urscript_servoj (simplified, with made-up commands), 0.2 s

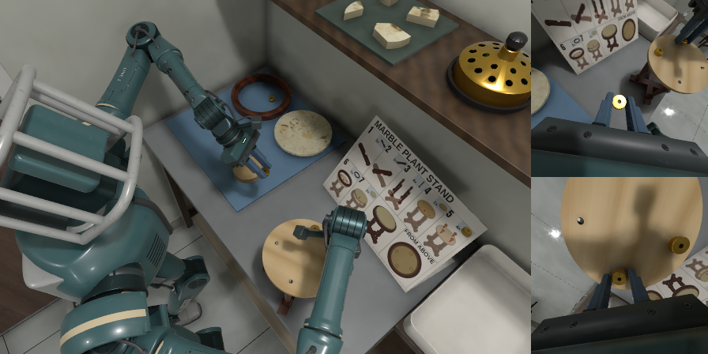R joints 98 37 -91 91 -83 95 -108, 497 -172 228, -1 -1 -100, 32 95 -1, 31. L joints 115 58 -107 134 76 -52 -135, 423 111 268, 50 -42 -76, -64 -77 0, 22. Torso joints 402. Base. Camera 257 -426 1073, 17 53 -83, 95 -31 -1
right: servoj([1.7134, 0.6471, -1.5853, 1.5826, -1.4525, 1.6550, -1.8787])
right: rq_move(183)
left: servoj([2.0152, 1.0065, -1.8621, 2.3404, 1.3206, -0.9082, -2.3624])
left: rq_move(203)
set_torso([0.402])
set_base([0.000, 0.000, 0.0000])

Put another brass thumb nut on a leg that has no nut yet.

right: servoj([1.6959, 0.6433, -1.5579, 1.5787, -1.4667, 1.6767, -2.4177])
left: rq_move(255)
set_base([0.000, 0.000, 0.0001])
